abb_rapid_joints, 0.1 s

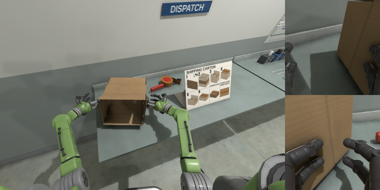R joints 7 -24 60 63 78 -59 53, 639 -89 116, 76 60 -26, 56 -80 -21, 32, tips 18 -22 146, 18 26 146, -18 26 146, -18 -23 146. L joints 27 -9 50 58 85 -68 44, 671 282 115, 87 -43 -25, -42 -90 9, 126, tips 18 71 148, 18 -74 147, -18 -74 147, -18 67 149. Torso joints 703. Base. Camera 114 -5 702, 70 -5 -72, -7 -100 0
T_ROB_R: MoveAbsJ [6.5,-23.6,59.6,62.8,78.1,-58.5,53.5], vmax, fine, tool0;
T_ROB_R: g_MoveTo 32.1;
T_ROB_R: Set_thumb [18.5,-22.3,145.7];
T_ROB_R: Set_index [18.4,25.9,146.1];
T_ROB_R: Set_middle [-18.4,25.9,146.1];
T_ROB_R: Set_ring [-18.4,-23.2,145.9];
T_ROB_L: MoveAbsJ [27.2,-9.3,50.1,57.8,85.5,-67.7,44.0], vmax, fine, tool0;
T_ROB_L: g_MoveTo 126.1;
T_ROB_L: Set_thumb [18.2,70.6,147.9];
T_ROB_L: Set_index [18.4,-74.3,146.8];
T_ROB_L: Set_middle [-18.4,-73.6,146.7];
T_ROB_L: Set_ring [-18.4,66.9,149.3];
Set_torso [703.3];
Set_base [0.0,0.0,0.0];

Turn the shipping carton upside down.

T_ROB_R: MoveAbsJ [6.3,-23.9,68.2,59.7,70.9,-67.5,72.2], vmax, fine, tool0;
T_ROB_R: g_MoveTo 38.4;
T_ROB_R: Set_thumb [18.4,-28.5,146.7];
T_ROB_R: Set_index [18.4,26.2,146.2];
T_ROB_R: Set_middle [-18.4,25.4,146.4];
T_ROB_R: Set_ring [-18.4,-28.2,146.9];
T_ROB_L: MoveAbsJ [26.1,-9.5,58.0,56.1,76.6,-76.1,61.5], vmax, fine, tool0;
T_ROB_L: Set_thumb [18.2,76.5,145.9];
T_ROB_L: Set_index [18.4,-74.2,146.8];
T_ROB_L: Set_middle [-18.4,-73.4,146.7];
T_ROB_L: Set_ring [-18.4,79.9,144.3];
Set_base [0.0,-0.1,0.0];
